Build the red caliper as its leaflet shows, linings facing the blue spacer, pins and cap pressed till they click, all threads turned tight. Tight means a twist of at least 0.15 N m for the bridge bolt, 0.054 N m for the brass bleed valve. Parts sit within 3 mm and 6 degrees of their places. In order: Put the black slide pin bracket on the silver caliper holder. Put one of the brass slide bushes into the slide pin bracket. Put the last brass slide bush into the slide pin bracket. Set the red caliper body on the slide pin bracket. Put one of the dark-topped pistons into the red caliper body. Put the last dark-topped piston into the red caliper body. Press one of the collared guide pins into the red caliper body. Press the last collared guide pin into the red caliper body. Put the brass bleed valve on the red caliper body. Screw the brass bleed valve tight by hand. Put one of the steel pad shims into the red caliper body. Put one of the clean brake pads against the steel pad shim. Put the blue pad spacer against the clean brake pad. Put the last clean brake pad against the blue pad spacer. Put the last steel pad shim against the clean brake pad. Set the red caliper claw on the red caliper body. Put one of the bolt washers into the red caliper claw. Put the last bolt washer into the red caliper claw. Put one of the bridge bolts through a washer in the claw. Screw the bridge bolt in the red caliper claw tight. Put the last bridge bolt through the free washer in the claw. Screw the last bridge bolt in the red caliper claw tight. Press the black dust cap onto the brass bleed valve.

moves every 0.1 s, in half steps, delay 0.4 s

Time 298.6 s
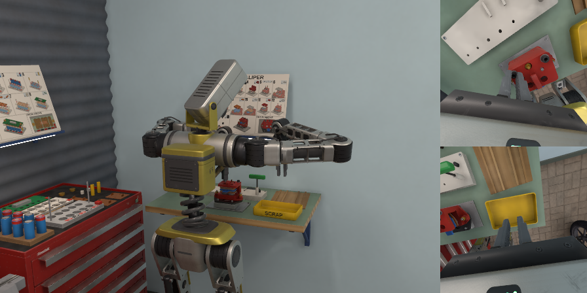C512 R564625686505599513593500463017e607584625 L503639725500600500540500408011e434580745

hold
hold
L500500500500500500510
L500500500500500500505
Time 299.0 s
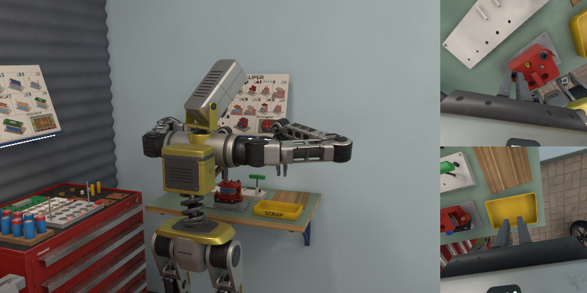C512 R564625686505599513593500463017e607584625 L503639725500600500527500404011e434581745

R501500503500502500504 L500498500
R505506512494508503500 L495490502500498500500
R512514525485514508500 L487480502500494500500
R517528539474528513500 L468476505501482498500
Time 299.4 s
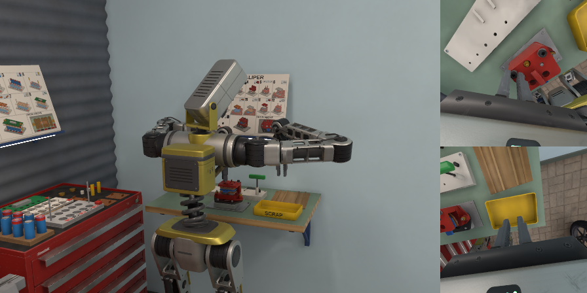C512 R564625686505599513593500463017e607584625 L503639725500600500522500403021e434581745

R521540553467540519500 L443478508501468498500
R517548561463548526500 L418478512502454496500
R510548569463552530500 L402478513503444495500
R500546575468554533500 L395478513504438493500
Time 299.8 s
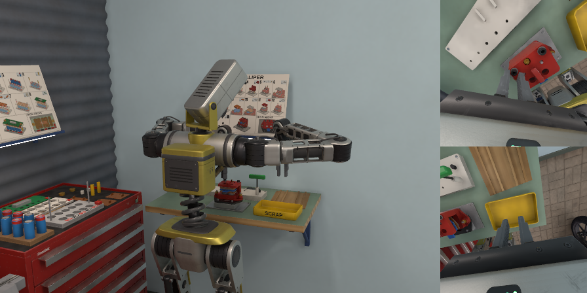C512 R566627689502600505590500456021e607585631 L501636725500600500526500403017e430579745

R489542583472554535500 L394476515506438494500
R475540591475554537500 L393474517506442494500e377494442
R464536599482552538500 L394474515507448495500
R454532600487546532500 L401478514507456495500
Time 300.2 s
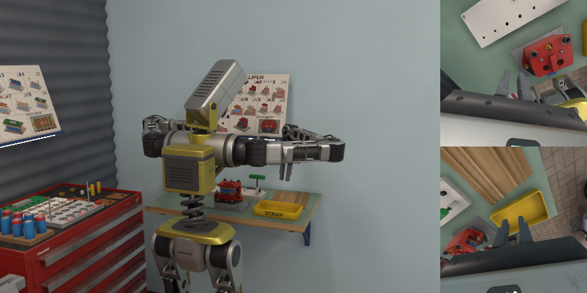C512 R569635701484597483572500430021e605589643 L486632727503600502553500415017e415578743

R448528599493540526500 L413482514505466498500
R448524592496530520500 L432490511503476499500
R452522579499522515500 L458498507502486501500
R462518557500514509500 L479502505502494501500
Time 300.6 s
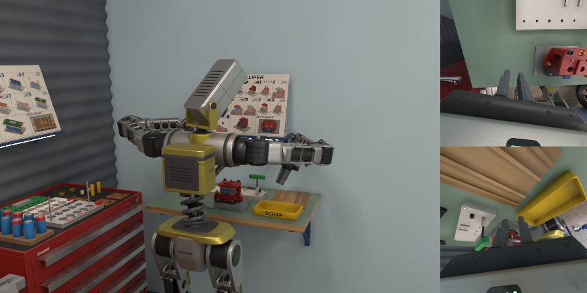C512 R563645722447583479536499407021e595598663 L461626730506599509586499448017e383578727

R476514535503508504500
R488508518 L500500500
hold
hold
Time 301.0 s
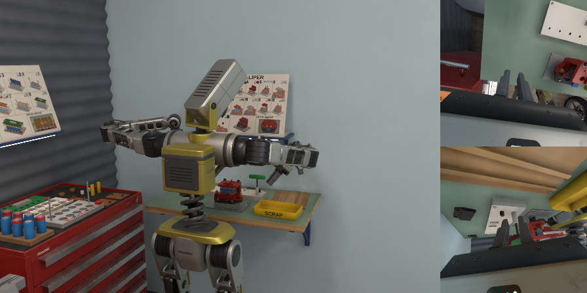C512 R553650740433574488516499401021e584603676 L448625732506599512593500462017e374581719

hold
hold
R491510500
R484518500
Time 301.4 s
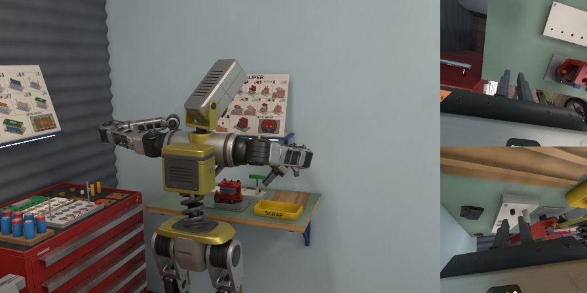C512 R551652743433573490514500401021e583603677 L448625733505599513593500462017e374581719

R480520498
R483516498
R483518498
R483520498
R485518499
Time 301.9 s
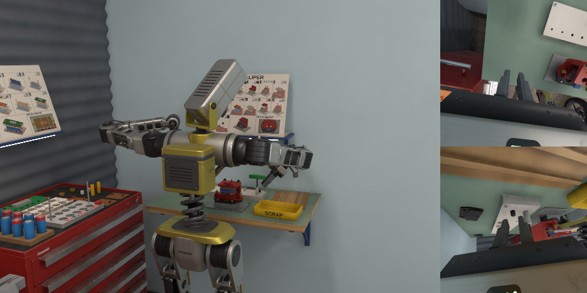C512 R549654743433573490514500401021e582605677 L448625733505599513593500462017e374581719

R489512499
R494506499
hold
hold
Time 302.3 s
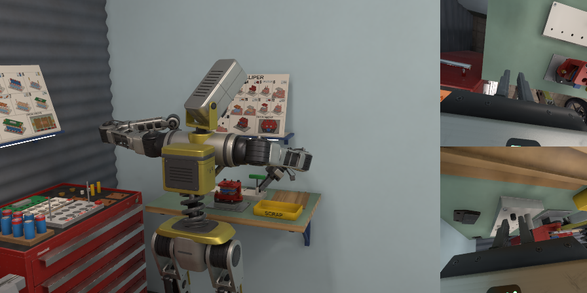C512 R545658743433573490514500401021e582607677 L448625733505599513593500462017e374581719

R500500500500502500479
hold
hold
hold
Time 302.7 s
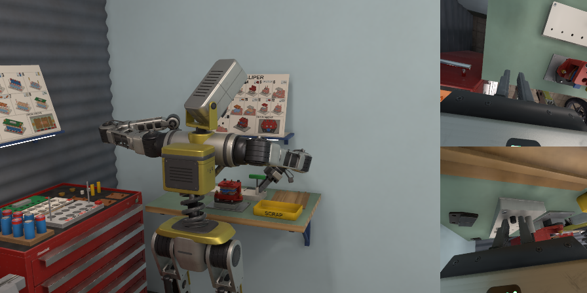C512 R544659743433573490514500401021e581608677 L448625733505599513593500462017e374581719

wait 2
R503486499
R508474498501502498500
R526474489501508494500e532478474
R542484473500516491500
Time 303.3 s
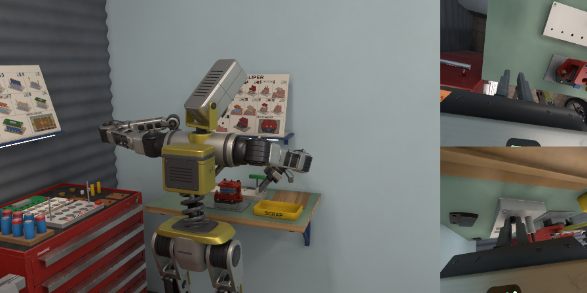C512 R544659743433573491514500401011e582608676 L448625733505599513593500462017e374581719

R542488443499518493500
R526484419499516497500
R496472407499510502500
R465460410500502504500
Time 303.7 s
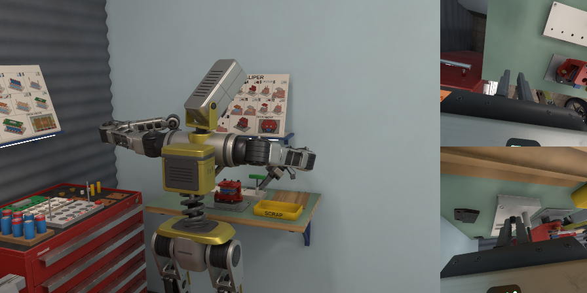C512 R549655740435576495508500400011e588604671 L448625733505599513593500462017e374581719

R440452422500496509500
R425448437499492511500
R415446456498490508500
R407448474499488506500e493488526
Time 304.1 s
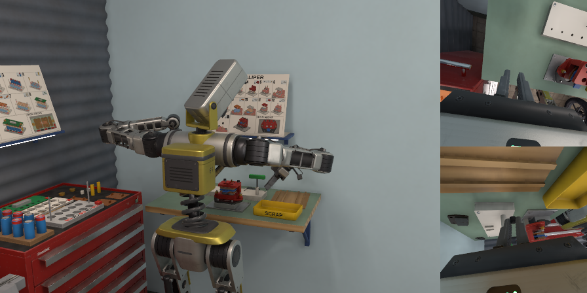C512 R549649722435576501499501400011e600602651 L448625733505599513593500462017e374581719

R400454496499488506500e483486552
R401462514500488504500
R411476534500490500500
R429492543501492498500
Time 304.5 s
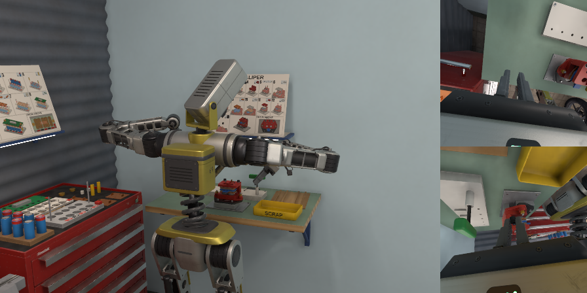C512 R532638712431573496506500400011e601600649 L448625733505599513593500462017e374581719

R452506538502496496500
R475512525
R491510513501500498500
hold
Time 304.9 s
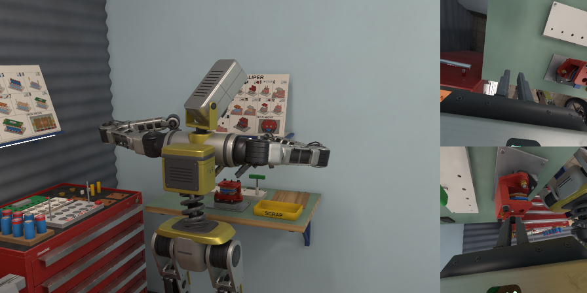C512 R513633718431572490514500401011e594599665 L448625733505599513593500462017e374581719

hold
hold
hold
hold
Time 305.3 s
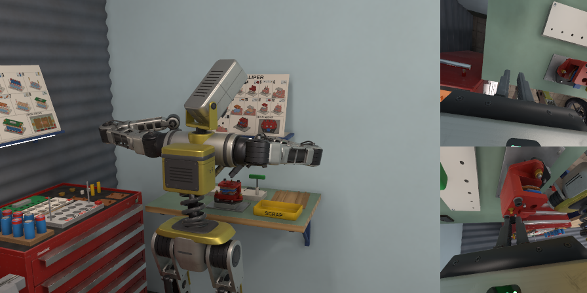C512 R509635721433573490514500401011e591599670 L448625733505599513593500462017e374581719

hold
R500502500
R500506500
R500510500
R500510500
R500508500
R500508500
R500508500
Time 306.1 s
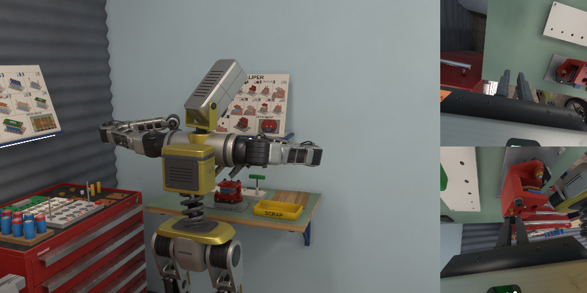C512 R509635721433573490514500401011e591599669 L448625733505599513593500462017e374581719

hold
hold
hold
R500502500
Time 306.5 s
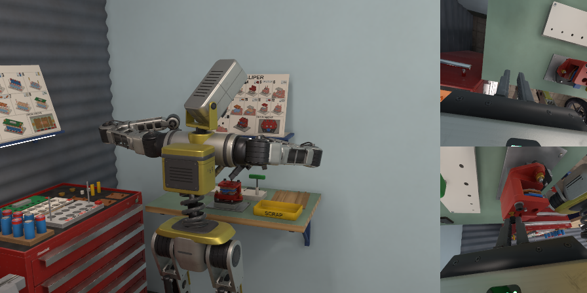C512 R509637721433573490514500401011e591600669 L448625733505599513593500462017e374581719

R500506500
R500508500
R500508500
R500510500
R500514500
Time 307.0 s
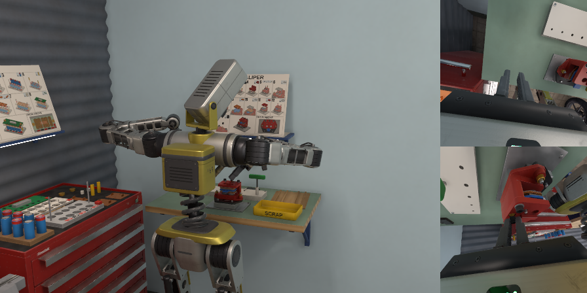C512 R509638721433573490514500401011e591601669 L448625733505599513593500462017e374581719

hold
hold
R500504500
R500496500
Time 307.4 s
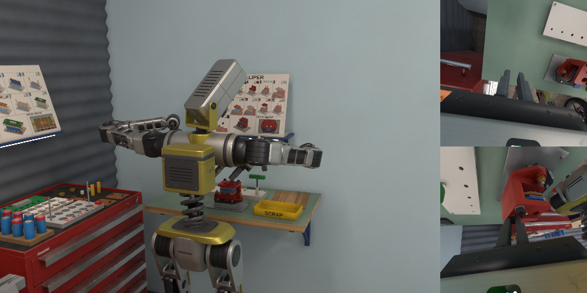C512 R509639721432573491514501401011e591601669 L448625732505599513593500462017e374581719

hold
R500494500
hold
hold
R500498500
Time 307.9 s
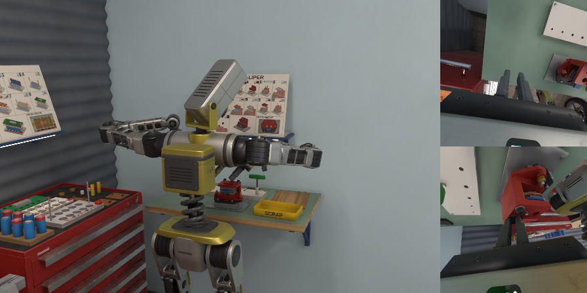C512 R509639721433573490514500401011e590601669 L448625733505599513593500462017e374581719

R500500500499500502510
R500500500499500502505
L500500500500500500540
R500490496 L500500500500500500540
R502476496501498498500 L500500500500500500540
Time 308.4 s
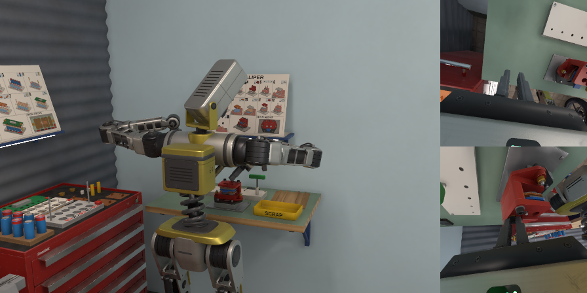C512 R509639721433574490514500401011e590601669 L448625733505599513593500462017e374581719

R510470490501492494500 L500500500500500500540
R520474479502482488500 L500500500500500500540
R536478463505470478500 L500500500500500500512
R550478450510458469500
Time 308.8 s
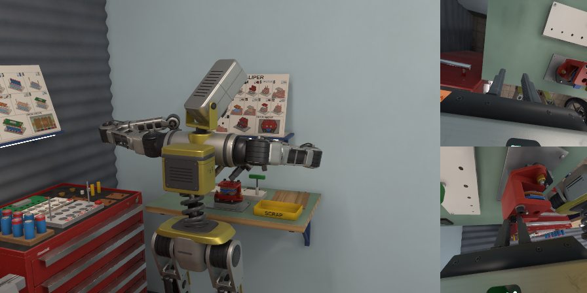C512 R509637721432573490514500401016e591600669 L448625733505599513593500462059e374581719

R558480443517452461500
R563482443520448459540
R565482444525448459540e516446479
R565482447529448459540
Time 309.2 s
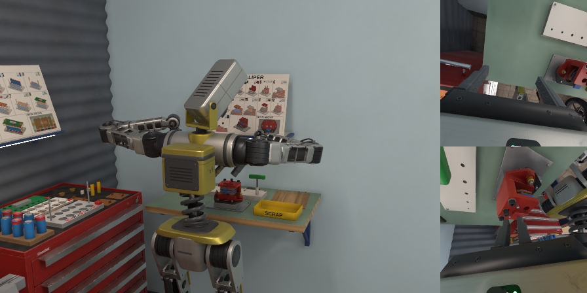C512 R515631715444581482530500405016e592593669 L448625733505599513593500462100e374581719

R565480447534448464540
R564478449533450468540
R559478450532452474513
R553482454529456480500
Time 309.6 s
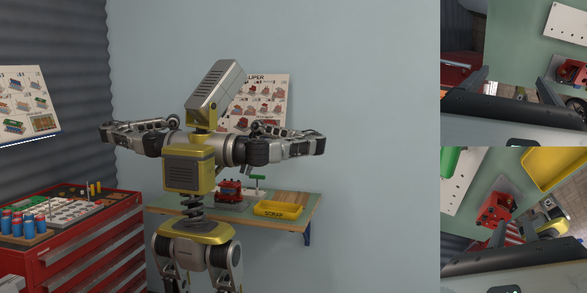C512 R527628705473594481559501420049e594585667 L448625733505599513593500462100e374581719

R538492464521468486500
R525498475511480492500
R511502488504490497500
hold
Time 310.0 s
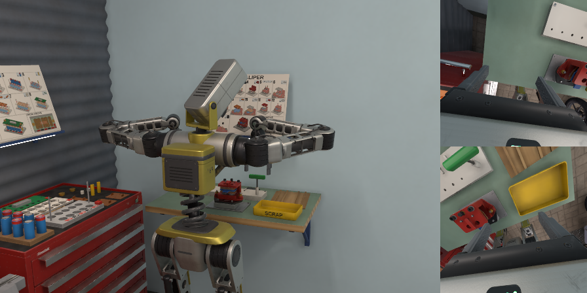C512 R541623692502600504587500450100e602579651 L448625733506599513593500462100e374581719

R500500500
R500500500500500500500
hold
hold
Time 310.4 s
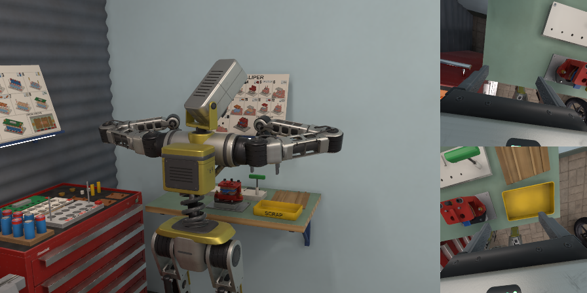C512 R546622688506599513593500463100e604579644 L448625733505599513593500462100e374581719

hold
hold
hold
hold
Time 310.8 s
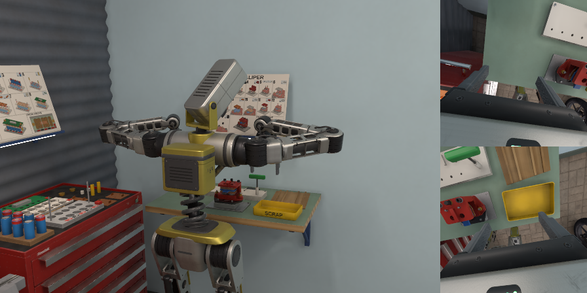C512 R546622688506599513593500463100e604579644 L448625733505599513593500462100e374581719

hold
hold
hold
hold
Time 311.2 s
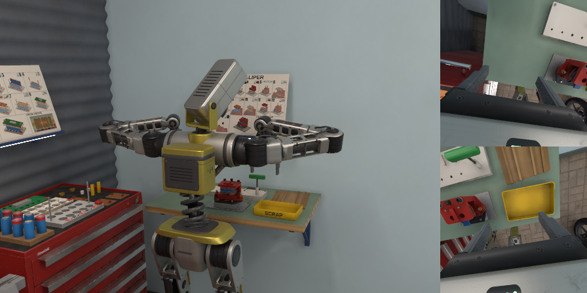C512 R546622688506599513593500463100e604579644 L448625733505599513593500462100e374581719

done
